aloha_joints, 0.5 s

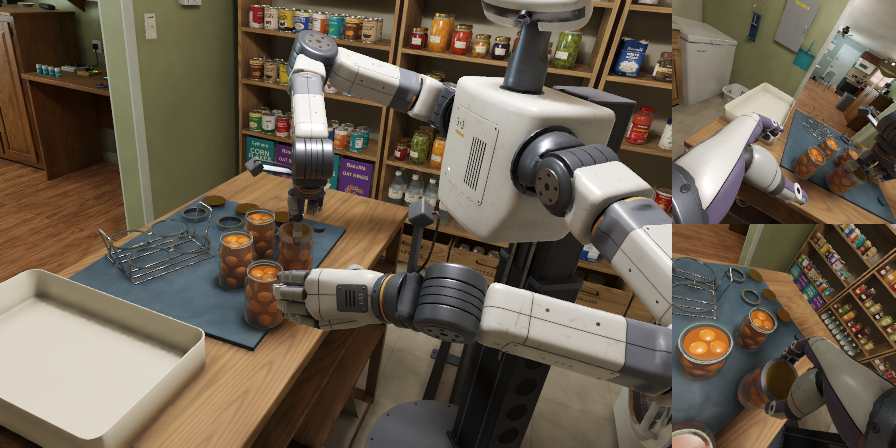R joints 106 11 -114 101 -76 104 2, 447 -84 150, 0 0 -100, -13 -99 0, 65, tips 15 7 125, 24 87 126, 6 87 126, -10 43 56, -22 42 50. L joints -10 76 7 121 114 -33 32, 468 239 241, -1 -88 -47, -100 1 1, 96, tips 15 8 124, 21 -102 125, 4 -103 125, -13 -103 122, -28 -101 104. Torso joints 722. Base. Camera 612 801 623, -24 -86 -45, -97 23 8
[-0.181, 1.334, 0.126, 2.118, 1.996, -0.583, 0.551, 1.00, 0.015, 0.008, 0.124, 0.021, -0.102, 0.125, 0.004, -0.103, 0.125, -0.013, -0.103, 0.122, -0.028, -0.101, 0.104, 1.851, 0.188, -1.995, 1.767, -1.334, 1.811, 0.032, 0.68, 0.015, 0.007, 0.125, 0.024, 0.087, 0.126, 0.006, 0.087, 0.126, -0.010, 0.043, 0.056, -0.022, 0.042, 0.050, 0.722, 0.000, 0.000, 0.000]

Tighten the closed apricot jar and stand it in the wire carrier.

[0.370, 0.997, -0.433, 1.982, 1.745, -0.523, 0.737, 1.00, 0.015, 0.009, 0.124, 0.021, -0.103, 0.125, 0.004, -0.103, 0.125, -0.013, -0.103, 0.122, -0.028, -0.101, 0.104, 2.093, 0.222, -1.989, 1.829, -1.303, 1.814, -0.282, 0.52, 0.016, 0.037, 0.121, 0.021, 0.073, 0.126, 0.006, 0.070, 0.123, -0.011, 0.043, 0.055, -0.022, 0.042, 0.050, 0.722, 0.000, 0.000, 0.000]
